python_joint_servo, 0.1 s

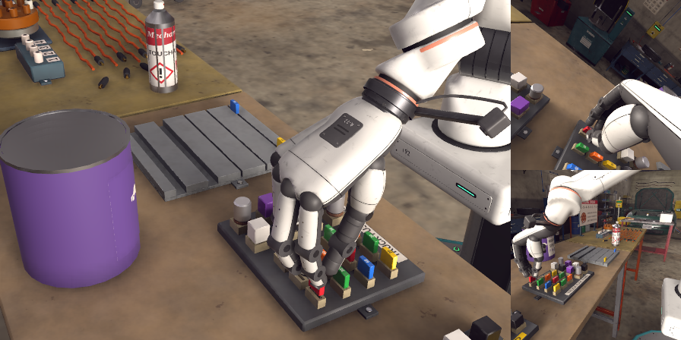R joints -31 14 105 -48 35 50, 640 281 56, 6 0 -100, 100 2 6, 5, tips 21 54 176, 34 79 178, 9 80 178, -14 57 91, -31 56 83. Torso joints 372. Base. Camera 1001 733 532, -43 -74 -52, -87 50 2
arm.servo_j([-0.537, 0.245, 1.833, -0.845, 0.619, 0.868])
arm.gripper.move(0.005)
arm.move_thumb(0.021, 0.054, 0.176)
arm.move_index(0.034, 0.079, 0.178)
arm.move_middle(0.009, 0.080, 0.178)
arm.move_ring(-0.014, 0.057, 0.091)
arm.move_little(-0.031, 0.056, 0.083)
torso.move(0.372)
base.move(0.000, 0.000, 0.000)

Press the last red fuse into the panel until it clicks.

arm.servo_j([-0.546, 0.242, 1.820, -0.862, 0.659, 0.872])
arm.gripper.move(0.000)
arm.move_thumb(0.021, 0.058, 0.176)
arm.move_index(0.034, 0.073, 0.178)
arm.move_middle(0.009, 0.076, 0.178)
arm.move_ring(-0.014, 0.057, 0.094)
arm.move_little(-0.030, 0.056, 0.085)
